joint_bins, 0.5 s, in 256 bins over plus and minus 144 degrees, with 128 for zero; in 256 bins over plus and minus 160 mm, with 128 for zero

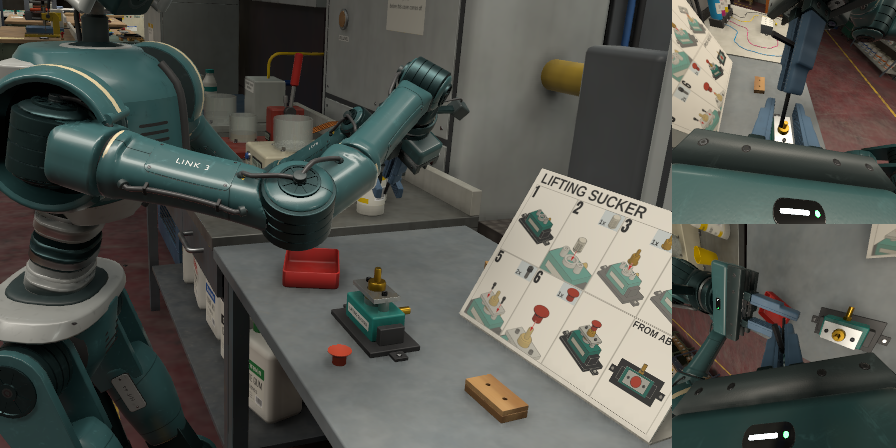R joints 78 10 -58 77 -84 86 21, 482 85 266, -14 60 -78, 64 -54 -54, 4. L joints 30 32 -13 109 -88 73 -39, 478 102 234, 24 -91 -34, -97 -26 1, 26. Torso joints 433. Base. Camera 417 -1061 547, -2 95 -31, 100 4 5

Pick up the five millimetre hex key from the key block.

128 128 128 128 128 128 128 0 127 134 133 130 132 131 129 148 128 128 128 128
